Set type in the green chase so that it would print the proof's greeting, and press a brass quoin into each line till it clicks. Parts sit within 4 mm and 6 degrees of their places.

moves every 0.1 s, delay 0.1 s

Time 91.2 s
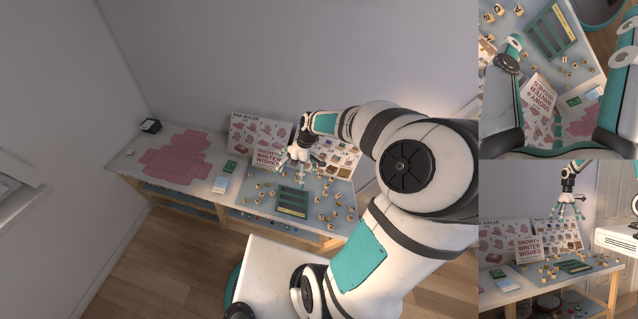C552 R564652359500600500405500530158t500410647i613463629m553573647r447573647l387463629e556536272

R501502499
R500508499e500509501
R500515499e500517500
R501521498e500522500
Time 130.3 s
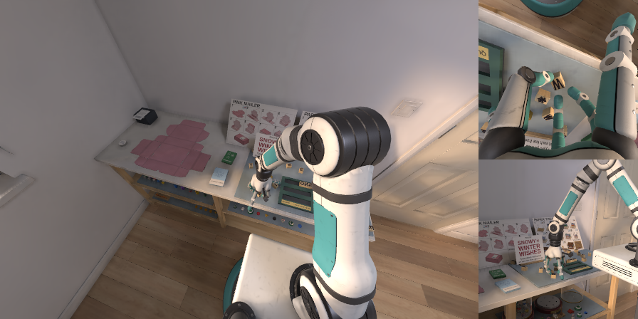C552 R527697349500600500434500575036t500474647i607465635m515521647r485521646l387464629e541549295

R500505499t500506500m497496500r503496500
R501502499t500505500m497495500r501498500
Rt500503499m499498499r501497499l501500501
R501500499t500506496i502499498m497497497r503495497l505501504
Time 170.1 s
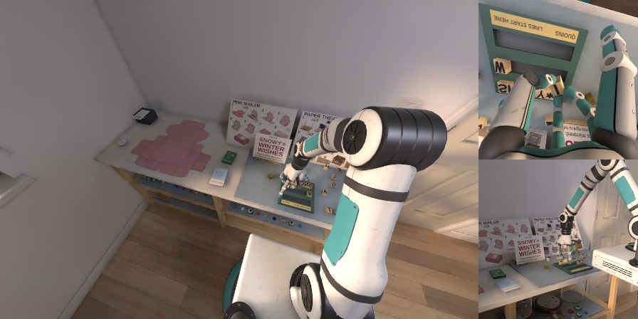C552 R570689356498600493456505589024t500481647i595469643m510514646r486518647l401468640e560548296

R547506485494533498500l504501502
R532507489496522498500
R518506493498512499500
R507503496499505499500
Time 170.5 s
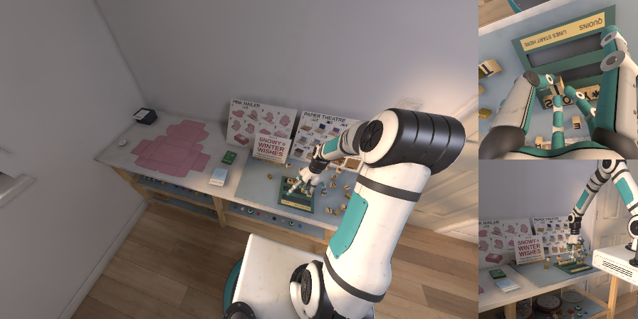C552 R587692351496599487496513599024t500481647i595469642m510515646r486518647l404468641e569550297

hold
hold
hold
R501499499m499500500l501501501
R501502499500499499500
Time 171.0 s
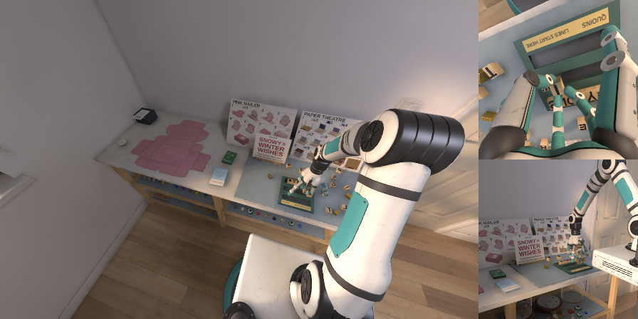C552 R588692350496599487499513599024t500481647i595469642m510515646r486518647l404468641e570551297

R500506499499497498500
R499509499499497497500
R500508498500498498500
R501506498
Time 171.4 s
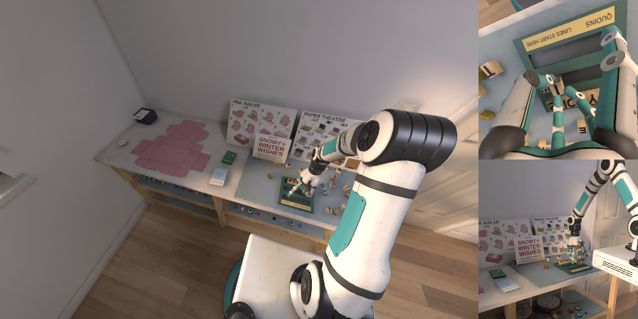C552 R588695350499599486496514599024t500481647i595469642m511515646r486518647l405469642e570552299

R501503499
R501501500
R501501501
R501501500504500499500
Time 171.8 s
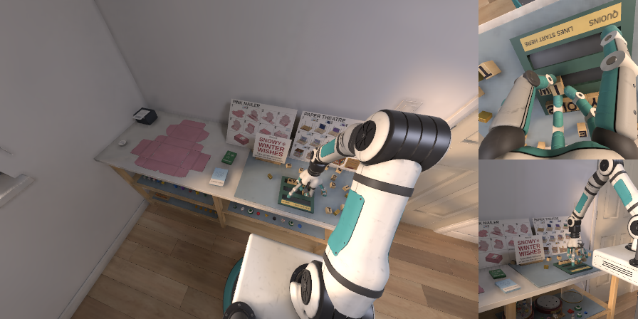C552 R588697350500599486496514599024t500481647i595469642m511515646r486518647l405469642e570553300

R501502497510500497500
R501503495511500497500t500503499m499500500r503497498
R503503495507500498500t500501500m500499500r500500501
R504503497503500499500t500499500m500501500r499500500
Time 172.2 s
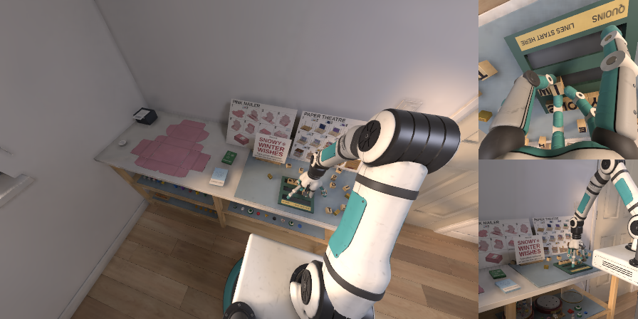C552 R589698350503600496496504600025t500481647i595469642m511515646r486518647l405469642e570551298

R503501498m501501500r499500500
Rt500499500r499500499
Rt500498500m501502500r499501500
Rt500495500i501500499m503505500r497504500l499500499
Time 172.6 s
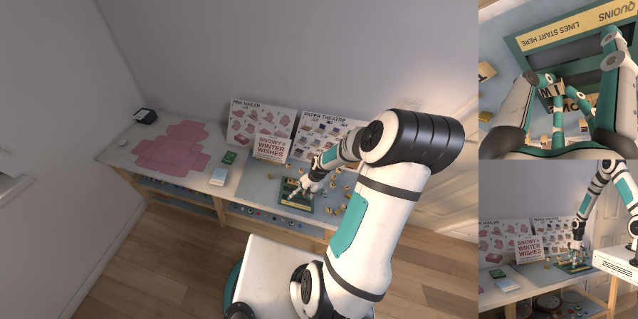C552 R590699349504600499496501600027t500479647i595469642m512516647r485520648l405469642e570551297

Rt500495499i509497494r498504499l491497494
Ri512496492m503504500r499502499l488496492
Ri514495490r501499499l488496492
Rl490497492
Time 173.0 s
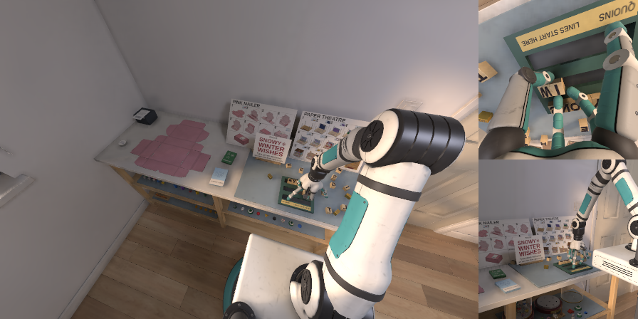C552 R590699349504600499496501600036t500475647i602467638m514520646r483523647l399467638e570551297

R501497499t500502500i507498494m499499500r502498500l493497494
R501492499t500502499i503499497m499498499r501499499l496498496
R506487503501502500500t500505498i497501502m497496498r502497498l502501502
R515483509501505501500t500501500i501499499m500499500r501498500l499500499
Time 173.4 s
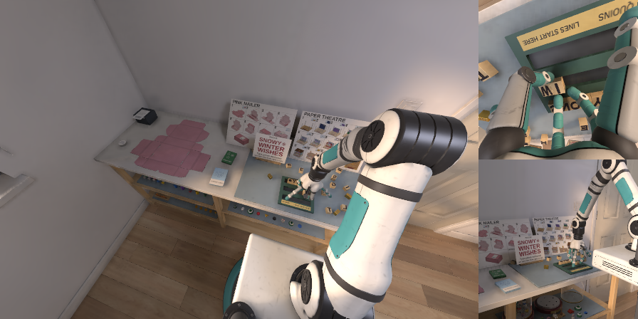C552 R590697349504600499496501600034t500475646i611464630m514520646r485521646l388464630e570550296

R528483516500509501500t500501500i501500500m499499500r501499500l499500500
R542487524500514501500t500502500i496501503m499498500r501498500l503501503
R551491530501517500500t500499501i501500499m500501501r499501501l499499498
R554493532501518500500t500500501m500499500r500499500l499500499
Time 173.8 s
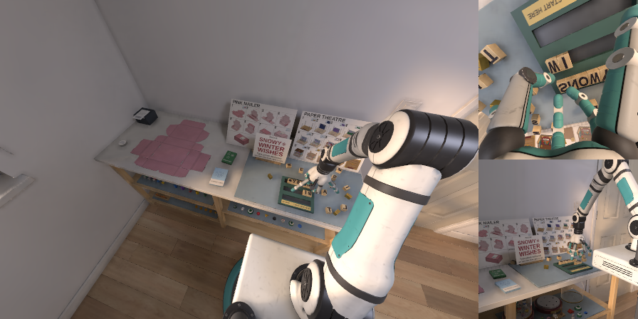C552 R601691357503600499509501600030t500478646i611464631m513518646r486519646l388464630e574551296

R554495532501518500500t500498501m501502501r500501501
R554498532501518501500l497499497
R554502532501517501500i503499498l496499496
R555504533501517500500
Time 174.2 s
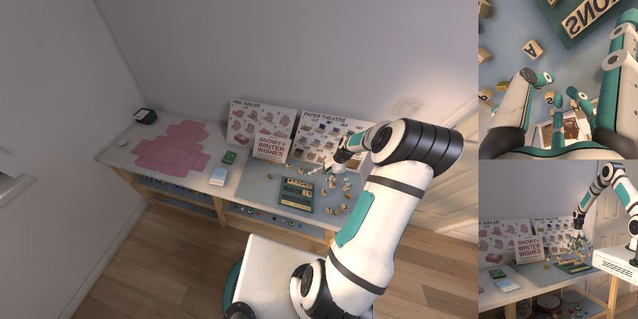C552 R624689371501600499535500594031t500477646i610464632m514519646r486520646l390464632e585561303

R552506531501517500500i503499497
R548507528501516500500
R538507522501513500500
R523507514501508499500
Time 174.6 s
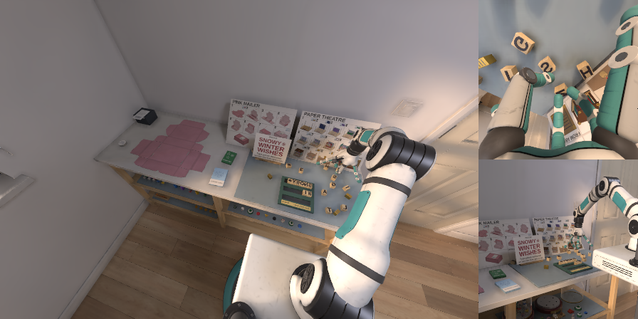C552 R646692384500600499557501582032t500476646i612464630m514520647r486520647l390465632e597580310

R511504507501503499500
R503501502501501499500
hold
hold
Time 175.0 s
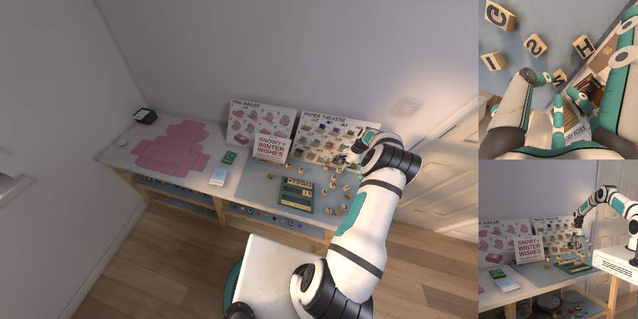C552 R653695388500600500564500577032t500476646i613463629m514520647r486520647l390465632e600588312

hold
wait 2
R500499500
hold
R499499500
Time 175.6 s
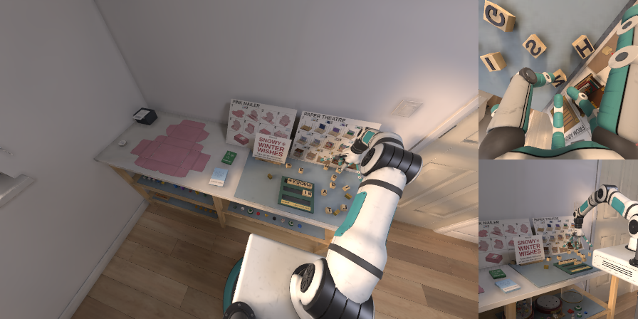C552 R652695388500600500564500577032t500476646i613463629m514520647r486520647l390465632e600588312

hold
hold
R500505499500499500500
R500510498500497500500t500502500m499498500r501498500l498499497
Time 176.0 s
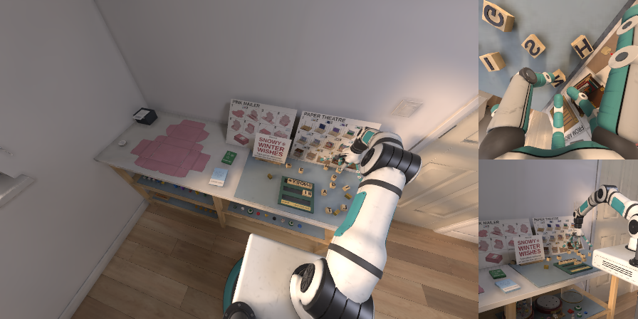C552 R652695389500600500564500577032t500476646i613463629m514520647r486520647l390465632e600588312

R500512498t500505500m497496500r503496500
R500509499r503496500
R499506499t500505500m497496500r503495500
R499502499m497495500r503495500
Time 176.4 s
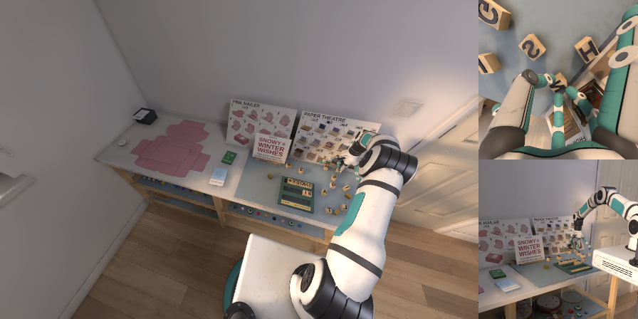C552 R652700388500600500562500579025t500480647i613463629m512517647r488517647l391465633e600591313

Rt500502499m499498499r501498499
Rt500505497i497501503m498496497r502496497l498499498
Rt500506496i494502505l501500501
Rt500507497m498495498r503495498l503501503
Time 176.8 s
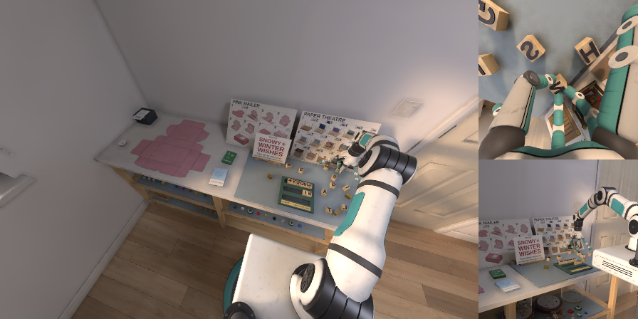C552 R652700388500600500562500579022t500481647i613463629m510516647r489516647l392465633e600591313

R500498500i494502505l504501503
R500494499i494502505r502495498l504501503
R500488499i494502505
R498480498500497500500i494502504l503501502
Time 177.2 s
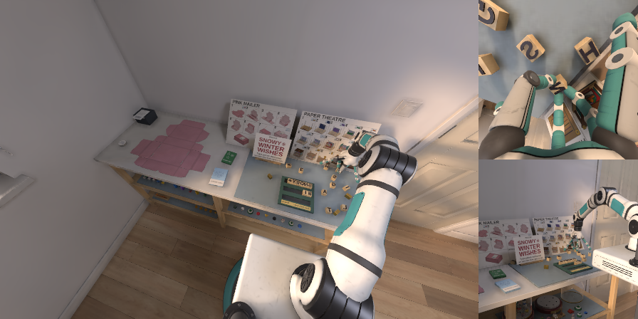C552 R652700388500600500562500579021t500481647i606466635m510515647r490515647l396466637e600591313

R494476495500492500500
R487478491500481500500
R479484486500470500500i496501502m499495498l503501502
R472491482500461501500
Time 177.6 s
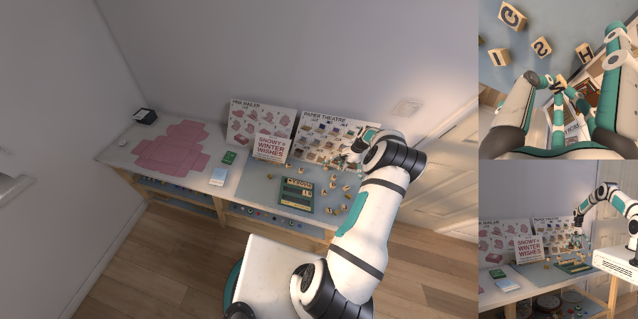C552 R650691387501600500550500587021t500481647i599468640m510515647r490515647l399467639e598583311

R469495480500456501500
R468498479500454500500
R468500478500453500500
R468503478499453500500
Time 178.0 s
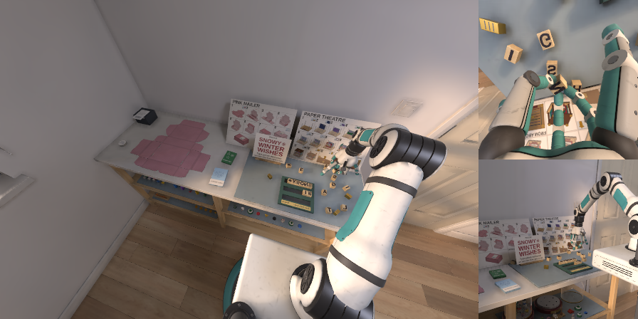C552 R637689379500600501490499599021t500481647i596469641m511515647r490515647l401468640e592570306

R470506480499455500500
R475510483500463500500r500495498l501501501
R481513487500472500500
R489513492500483501500
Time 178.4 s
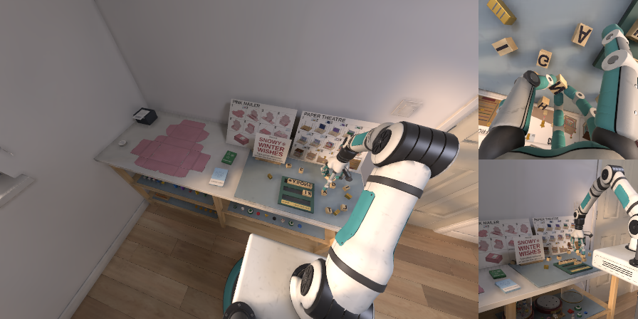C552 R625692371500600500432500573021t500481647i596469641m511515647r490515647l401468640e586563303

R496510496500493501500l500500499
R499505498
R500501498500500500500
Rr501496498l502500501
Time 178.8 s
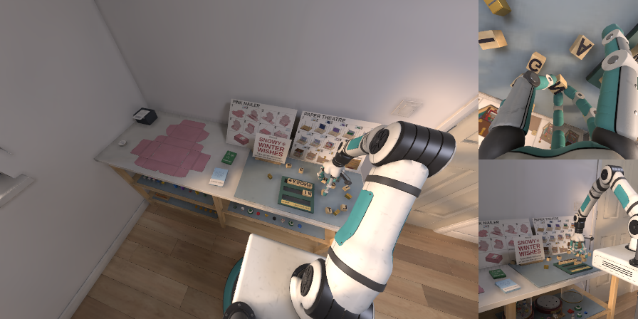C552 R622696369500600500421500562021t500481647i596469641m511515647r489515647l402469641e586563304

hold
hold
hold
R500504499
R500508499
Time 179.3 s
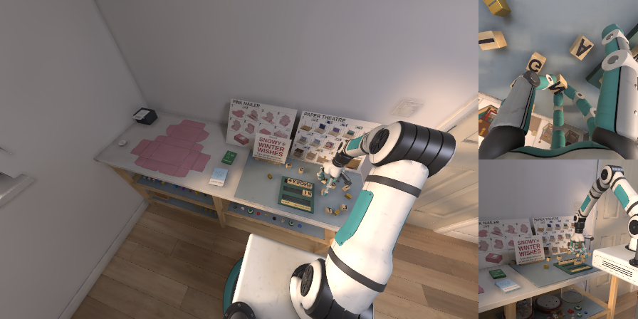C552 R622696369500600500421500562021t500481647i596469641m511515647r489515647l404469642e586563304

R500509499
R500506500t500505498m500496499r500497499
R500503500t500502499m500499499r500499499
R500501499t500499500m500501500r500501500
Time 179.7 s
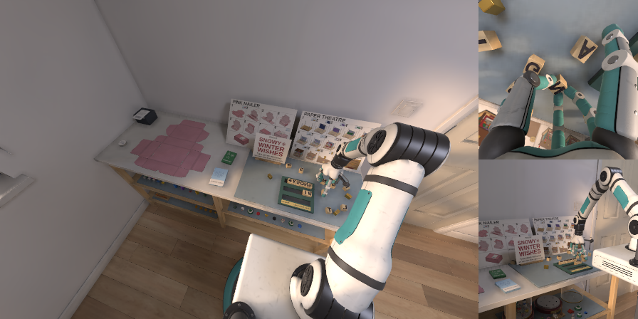C552 R622700369500600500421500562022t500481647i596469641m511515647r489515647l404469642e587565305

hold
R500499499t500499500m501501500r499501500
Rt500499500
Rt500497500m503502500r498502500
Rt500496500m503503500r497503500
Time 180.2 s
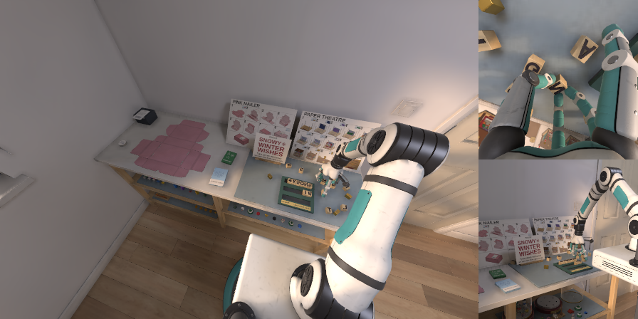C552 R622700369500600500421500562025t500479647i596469641m511517647r489517647l404469642e587565305

Ri505499497l495498497
Ri510497493l489497493
R500498499t500500499i511496492l488496491
R500494499t500499499i510497493m502502500r498502500l489497491
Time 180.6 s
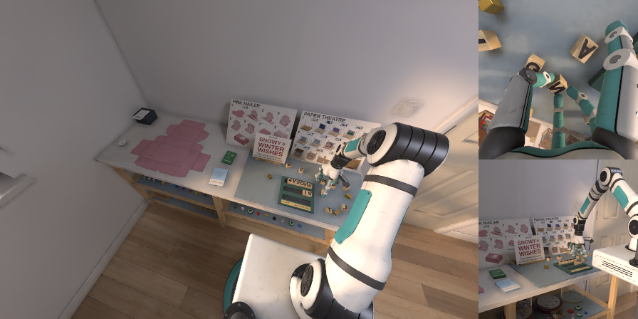C552 R622700369500600500421500562032t500475647i602467638m514519647r486519647l398467638e587565305

R500489499i507498495l492498493
R500484499500505500500i506498495r499501500
R500481499500511500500t500499500l497499498
R500486499500522500500l498499499
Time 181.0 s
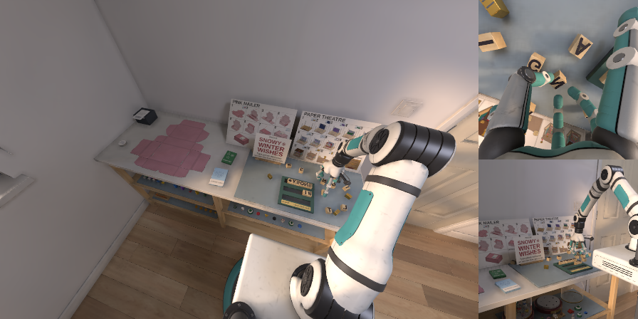C552 R622695369500600500425500566036t500474646i611464631m515521647r485521647l389464630e586563304

R500492499500532500500
R500497499500539500500
R501498499500542500500
R501499499500543500500
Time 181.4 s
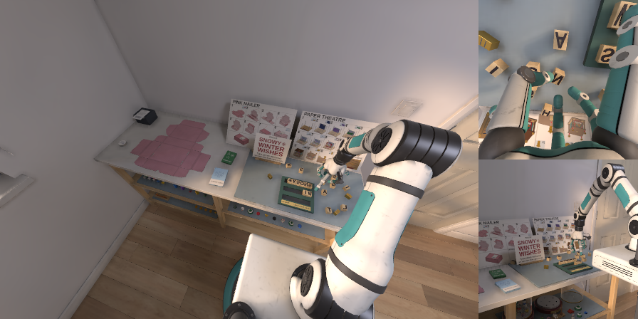C552 R622692369500600500465500593036t500474646i612463629m516521647r485521647l388464630e585561302

R501499499500542500500
R500501499500539500500
R500502499500534500500
R500504499500524500500
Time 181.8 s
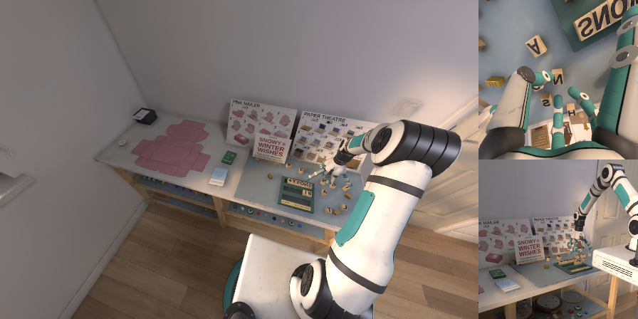C552 R622693369500600500524500597036t500474646i612463629m516521647r485521647l388464630e585561302

R500504499500513500500
R500502499500505500500
hold
hold
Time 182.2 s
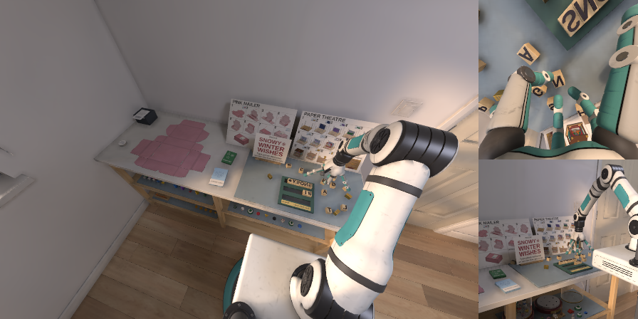C552 R622694369500600499541500591036t500474646i612463629m516521647r485521647l388464630e586562303

R500505500
R500511501t500501500m498498500r501499500
R500513500t500505500m496496500r503496500
R500510499501500500500m496496500
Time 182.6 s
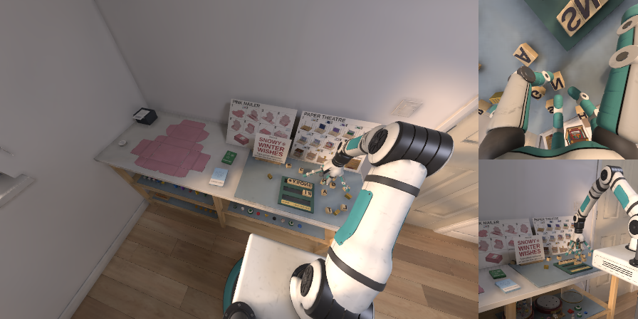C552 R622697369500600500540500592035t500474646i612463629m515520647r485521647l388464630e586564304

R500505499t500504500m497495500r503496500
R500502499t500505500m497495500r503496500
Rt500502499m499498499r501498499
Rt500505497i496501504m497497497r503495497l501500501
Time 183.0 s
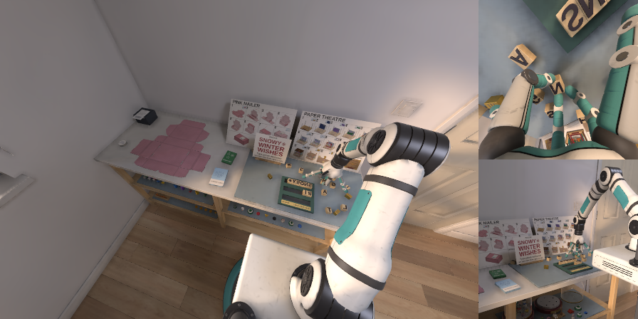C552 R622700369500600500540500592026t500479647i612463629m512516648r488518648l388464630e587565305

Rt500506496i494502505m497497496r503494496l505502505
Rt500507497i494502505m496496498r504493497l508502507
R500498499i494502505m497498499r504494497
R500493499t500505498i494502505l506502505
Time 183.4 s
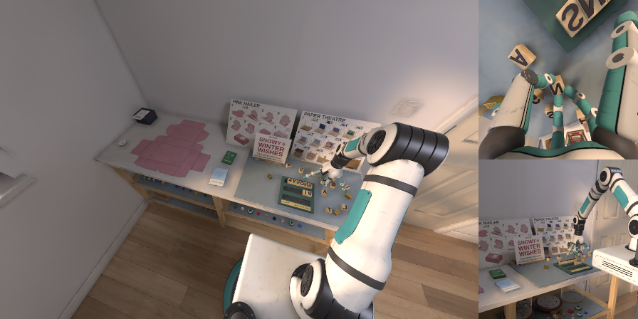C552 R622700369500600500540500592024t500480646i607465634m511514646r487517647l393465635e587565305

R499487498500499500500i494502505m498499499
R494480497499498500500i494502504
R487476494499496501500
R472479487497491501500m498499499
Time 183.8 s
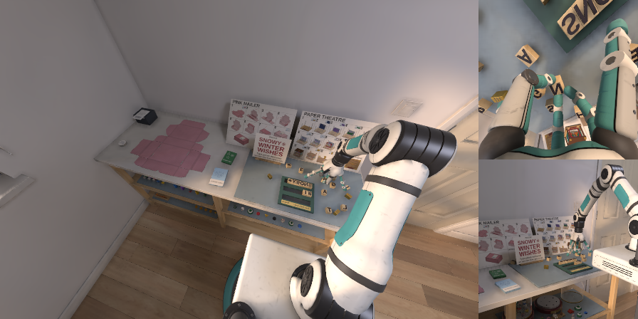C552 R620694368500600500538500592024t500480646i600467640m511515646r487518647l398467638e585562303

R458485481496487502500i497501502
R447492477495484502500i496501502m498500499
R444498475495483503500l499500499
R446503476495483503500
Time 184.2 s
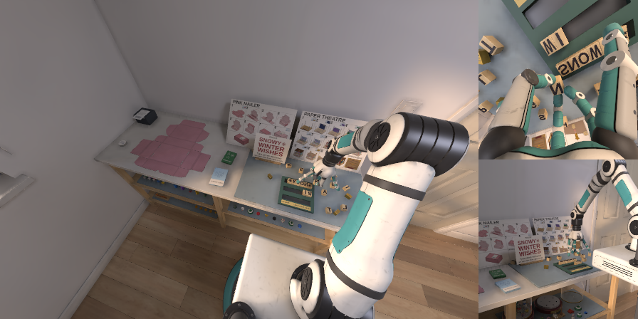C552 R601689360498600494519507598024t500480646i596468642m511515646r487518647l398467639e577554299

R453506479495485503500
R468507485496490503500
R482506491498495502500
R493503495
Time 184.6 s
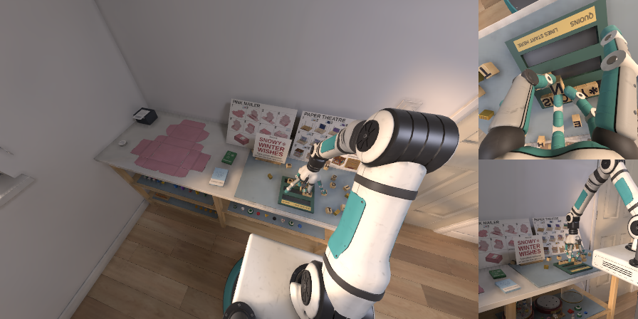C552 R584691353497599487500513599025t500480646i595469642m511515646r487518647l401468640e569551298

R498501497500499501500
hold
Rt500504498m498500500
hold
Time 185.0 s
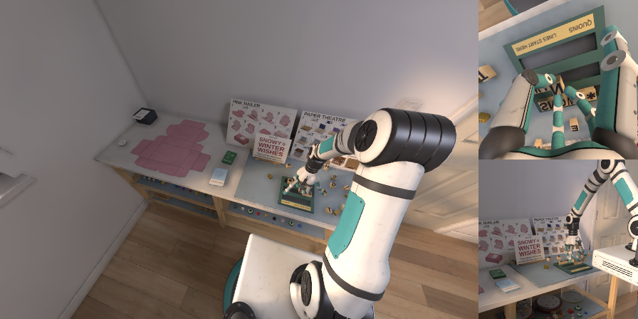C552 R583692352496599487499513599025t500480646i595469642m511515646r487518647l401468641e568551298

hold
R501499499
hold
hold
R501504499500501499500
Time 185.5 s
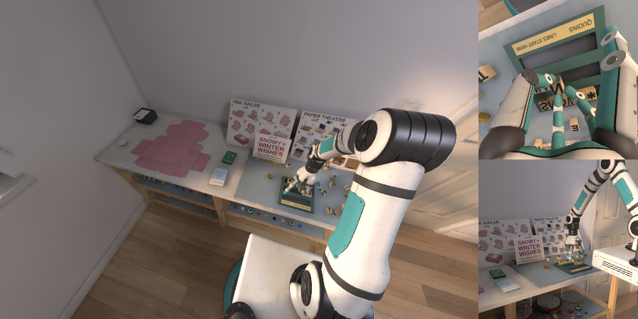C552 R583692352496599487499513599025t500480646i595469642m511515646r487518647l401468641e568551298

R501508499500501498500
R501509499500501498500
R501508499
R502505499
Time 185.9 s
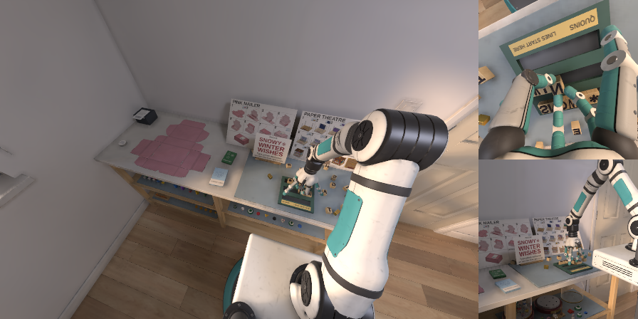C552 R583695352498599487500513599025t500480646i595469642m511515646r487518647l401468641e568552300

R502502499
R501501500
R501501501501500500500
R501501499507500498500
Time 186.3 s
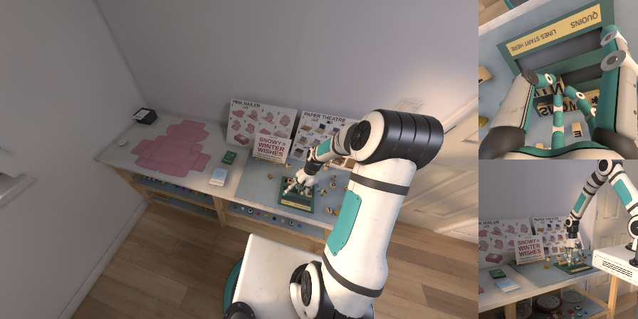C552 R583697352498599487500513599025t500480646i595469642m511515646r487518647l401468641e569553301

R501502495512500496500t500503499m499500500r503495497l497499498
R502502495510500497500t500502499r501499499l499500499
R503503496505500499500t500500499m500501500r500501500l499500500
R503503497t500499500r499501500l501500501
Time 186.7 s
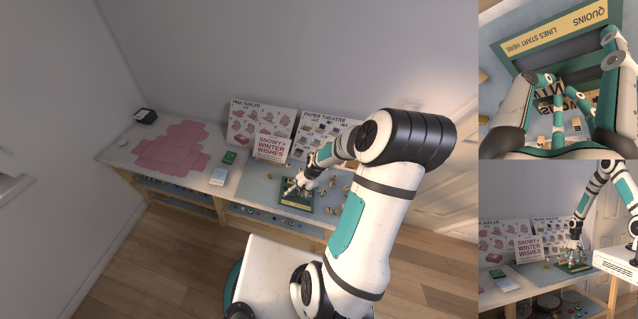C552 R584698352502600499501501600026t500479646i595469642m511516647r487518647l400468640e568551298

R502501498t500499500m501501500
Rt500499500m501501500r499501500
Rt500497500m502503500r498502500
Rt500496500m502504499r497503500
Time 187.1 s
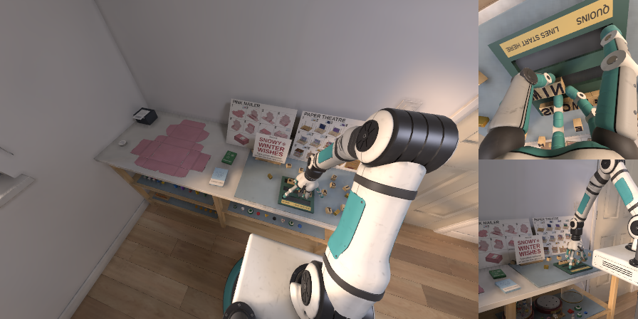C552 R585699351502600500501500600029t500478646i595469642m512517647r486519647l401468641e568551298

Rt500498500r498502500
R501498499t500499500i507498496m502503500l495498496
R501494499i511497493l492497494
R501490498i512496491l492497494
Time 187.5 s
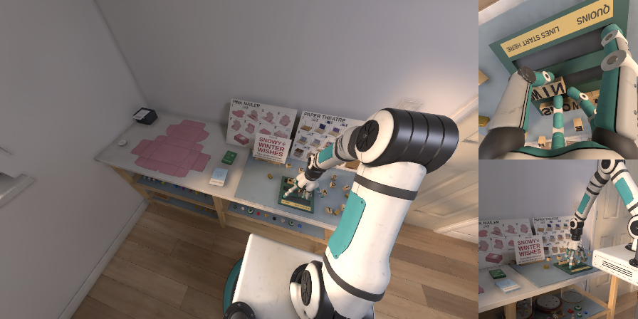C552 R585698351502600500501500600035t500475646i598468641m514521646r484522647l399467639e568551297

R507485493500499500500t500499500i511497491r501500499l492498493
R515483486500498500500i508497493l494498495
R526486477500497500500
R535491470500496501500i503499498
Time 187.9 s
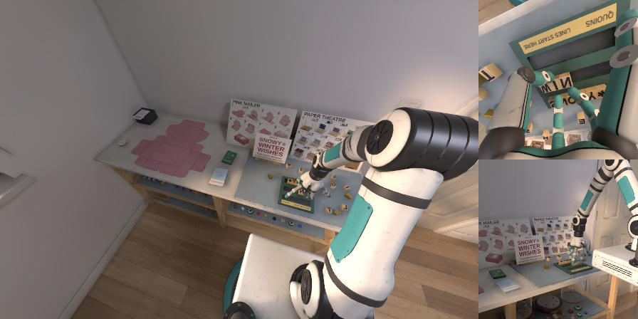C552 R589692347502600500499500600036t500474646i610464631m515521646r485521646l392465634e569547292

R540496465500495501500i502500499l496499496
R541499465500495501500
R538503467500495501500l497499497
R533506471500496500500
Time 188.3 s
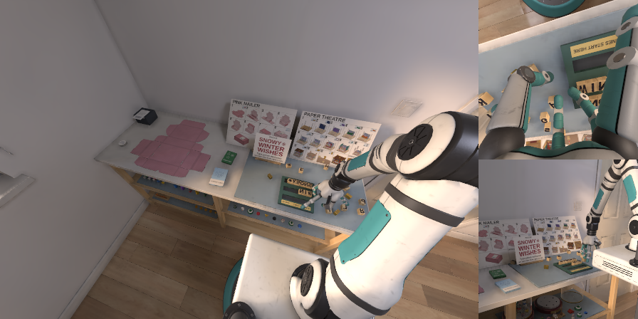C552 R606691334500600501492499600036t500474646i613464629m515521646r485521646l390464632e576544285

R522507480500497500500
R512505489
R505503495
R501500498499500499500
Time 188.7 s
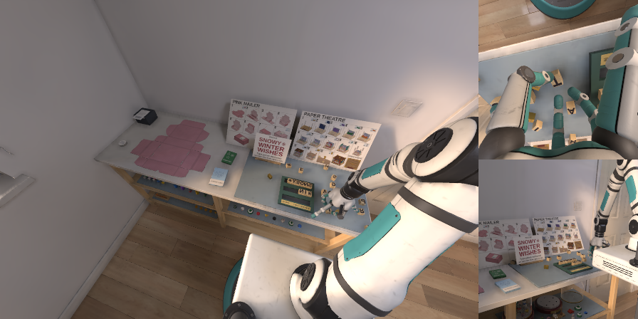C552 R614694326499600501488499599036t500474646i613464629m515521646r485521646l389464631e581545282

hold
hold
R500500499
hold
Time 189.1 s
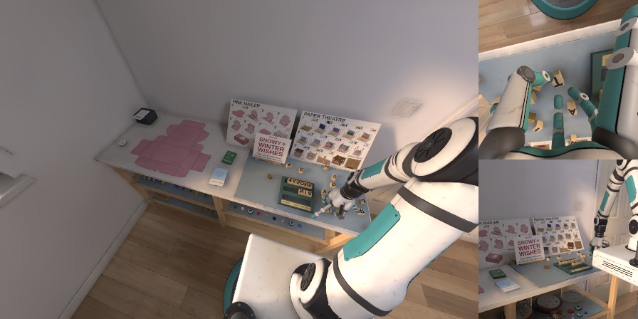C552 R614694326500600500488500599036t500474646i613464629m515521646r485521646l389464631e582545283

R500503499
R501508499
R501512499501499500500t500502500m499497500r501498500
R501511499t500506500m498496500r503495500
